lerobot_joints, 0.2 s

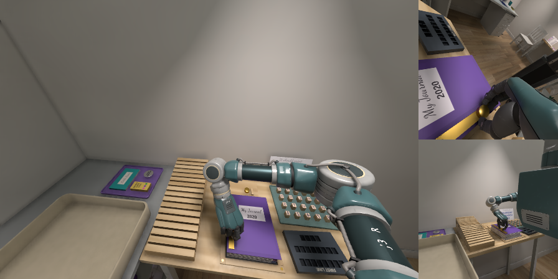R joints 84 30 -99 102 110 -104 -131, 388 -77 76, 1 1 -100, -91 -42 -1, 20, tips 15 28 124, 24 64 125, 6 62 125, -10 40 66, -21 39 59. Torso joints 646. Base. Camera 143 0 608, 84 0 -55, 0 -100 0
{"j1.pos": 84.0, "j2.pos": 29.7, "j3.pos": -98.6, "j4.pos": 102.1, "j5.pos": 109.7, "j6.pos": -104.2, "j7.pos": -130.6, "grip.pos": 21, "thumb_x.pos": 15.0, "thumb_y.pos": 28.4, "thumb_z.pos": 124.1, "index_x.pos": 23.9, "index_y.pos": 64.1, "index_z.pos": 125.4, "middle_x.pos": 6.5, "middle_y.pos": 62.1, "middle_z.pos": 124.7, "ring_x.pos": -9.7, "ring_y.pos": 40.1, "ring_z.pos": 65.8, "little_x.pos": -21.3, "little_y.pos": 39.2, "little_z.pos": 59.5, "t1.pos": 646.1, "forward.pos": 0.0, "left.pos": 0.0, "turn_left.pos": 0.0}

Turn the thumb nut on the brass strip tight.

{"j1.pos": 82.6, "j2.pos": 36.2, "j3.pos": -96.5, "j4.pos": 101.4, "j5.pos": 115.6, "j6.pos": -94.1, "j7.pos": -111.8, "grip.pos": 2, "thumb_x.pos": 17.3, "thumb_y.pos": 48.5, "thumb_z.pos": 118.1, "index_x.pos": 21.9, "index_y.pos": 54.5, "index_z.pos": 122.5, "middle_x.pos": 5.9, "middle_y.pos": 54.8, "middle_z.pos": 121.7, "ring_x.pos": -9.7, "ring_y.pos": 40.1, "ring_z.pos": 63.3, "little_x.pos": -21.3, "little_y.pos": 39.2, "little_z.pos": 57.5, "t1.pos": 646.6, "forward.pos": 0.0, "left.pos": 0.0, "turn_left.pos": 0.0}
